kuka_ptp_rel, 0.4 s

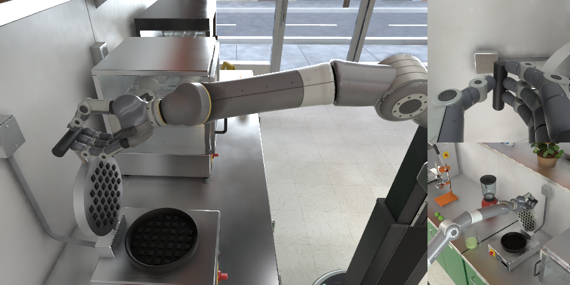R joints 79 57 -17 46 43 5 149, 111 -1002 1362, 1 -96 -27, 0 27 -96, 12, tips 0 -17 175, 30 18 177, 0 18 177, -30 18 177. Torso joints 916. Camera 654 -663 1718, -82 -6 -57, -6 100 -1

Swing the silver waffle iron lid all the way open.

PTP_REL {A1 -1.84, A2 3.68, A3 -8.09, A4 -5.37, A5 5.80, A6 4.23, A7 -0.78}
GRIP(11.6)
SET_torso({t1 -1.1})
